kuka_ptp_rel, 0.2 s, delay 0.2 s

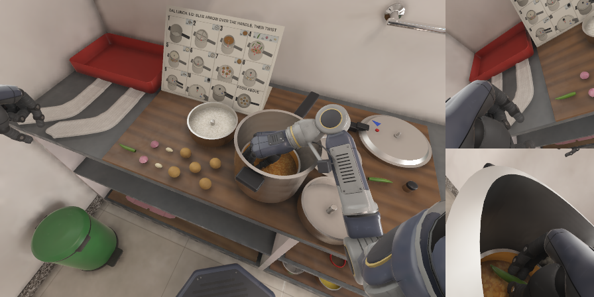R joints 60 28 -56 99 75 -97 -65, 406 -147 66, 3 24 -97, 13 96 24, 7, tips 15 36 125, 24 57 126, 6 59 126, -10 42 57, -22 42 52. L joints 67 65 -42 105 67 -102 1, 457 342 255, 0 0 -100, -97 26 0, 15, tips 15 -26 124, 15 -68 125, 7 -43 74, -10 -41 66, -22 -39 60. Torso joints 553. Base. Head -9 54. Camera 104 -10 604, 57 -9 -81, -15 -99 0

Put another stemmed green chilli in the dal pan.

R: GRIP(17.5)
R: SET_index({index_x 0.0, index_y 0.9, index_z -0.1})
R: SET_ring({ring_x 0.0, ring_y -0.6, ring_z 2.1})
R: SET_little({little_x -0.2, little_y -1.2, little_z 1.7})
